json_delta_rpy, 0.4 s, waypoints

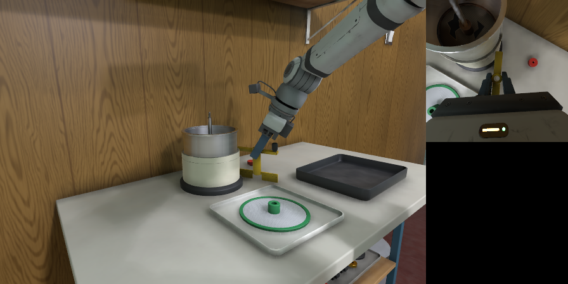R 519 -145 80, 48 11 -87, 38 -92 10, 22. Camera 136 413 262, 68 -70 -22, -72 -69 -3

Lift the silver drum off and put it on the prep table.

{"arm": {"position": {"x": 0.1, "y": 0.0, "z": -0.1}, "grip": 0.38}}
